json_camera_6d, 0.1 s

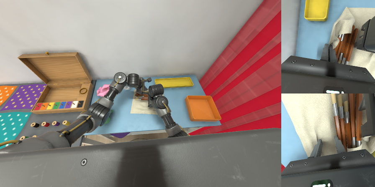R 68 77 750, -12 46 88, 2 -88 47, 39. L 38 -38 776, 40 20 89, 1 97 -23, 2. Base. Head -5 57. Camera 688, 0 -54 -84
{"right": {"position": [0.068, 0.077, 0.750], "rotation": [-0.993, -0.070, -0.099, 0.016, -0.883, 0.468], "gripper": 0.039}, "left": {"position": [0.038, -0.038, 0.776], "rotation": [0.916, -0.096, -0.389, 0.006, 0.974, -0.226], "gripper": 0.002}, "base": [0.000, 0.000, 0.000], "head": [-0.086, 0.995]}

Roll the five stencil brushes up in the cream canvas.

{"right": {"position": [0.068, 0.085, 0.746], "rotation": [-0.993, -0.070, -0.099, 0.016, -0.885, 0.465], "gripper": 0.040}, "left": {"position": [0.038, -0.032, 0.772], "rotation": [0.916, -0.096, -0.390, 0.006, 0.974, -0.226], "gripper": 0.003}, "base": [0.000, 0.000, 0.000], "head": [-0.083, 0.996]}
